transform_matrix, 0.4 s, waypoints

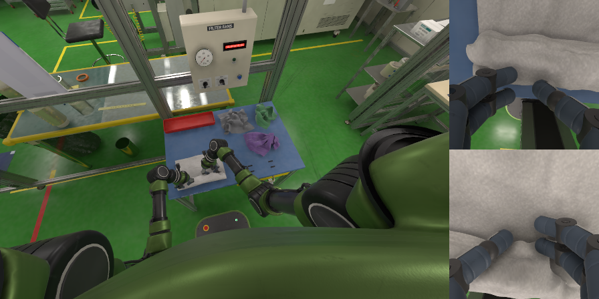R 433 -8 822, -10 0 -99, 31 -95 -3, 20, tips 0 -19 146, 12 18 146, -12 17 146. L 377 149 858, 1 1 -100, 0 -100 -1, 15, tips 0 17 145, 12 -15 146, -12 -15 147. Base. Camera 95 -15 1734, 45 -11 -88, -23 -97 0
right matrix: 0.946 0.308 -0.102 0.433 0.310 -0.951 -0.001 -0.008 -0.097 -0.031 -0.995 0.822; gripper: 0.020; thumb: 0.000 -0.019 0.146; index: 0.012 0.018 0.146; middle: -0.012 0.017 0.146
left matrix: 1.000 -0.003 0.008 0.377 -0.003 -1.000 0.007 0.149 0.008 -0.007 -1.000 0.858; gripper: 0.015; thumb: 0.000 0.017 0.145; index: 0.012 -0.015 0.146; middle: -0.012 -0.015 0.147
base: 0.000 0.000 0.000

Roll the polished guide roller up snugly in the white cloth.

right matrix: 0.946 0.309 -0.102 0.438 0.310 -0.951 -0.001 -0.009 -0.098 -0.030 -0.995 0.822; thumb: 0.000 -0.020 0.145; middle: -0.012 0.018 0.146
left matrix: 1.000 -0.003 0.005 0.388 -0.003 -1.000 0.005 0.149 0.005 -0.005 -1.000 0.856; gripper: 0.016; thumb: 0.000 0.016 0.146; index: 0.012 -0.017 0.148
